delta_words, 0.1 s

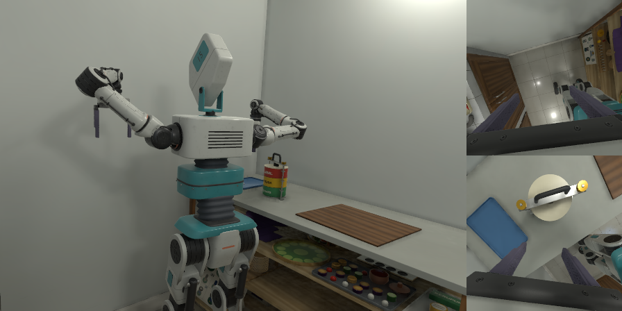R 134 252 1970, -1 100 -1, -6 -1 -100, 90. L -526 164 1502, 0 100 0, 83 0 56, 128. Base. Camera 527, 1 15 99, 100 -6 0

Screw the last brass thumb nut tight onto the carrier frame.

done
